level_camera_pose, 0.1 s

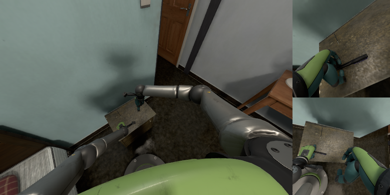R -66 690 386, 2 87 -50, -19 50 85, 21, tips 17 22 107, 17 72 108, 6 43 74, -9 40 66, -21 39 60. L -209 954 323, 9 100 2, 62 -4 -78, 10, tips 15 -28 106, 19 -61 106, 6 -44 65, -10 -42 57, -22 -41 52. Camera 949, 0 81 59, 100 0 0
R483672346502587450481550585021t500500500i500500500m500500500r500500500l500500500 L448739331509600502562496422010t500500500i500500500m500500500r500500500l500500500

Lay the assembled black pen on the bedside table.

Rl500500499 L448739331508600502562496422020t501503501i497486501m500501508r500501505l501501505
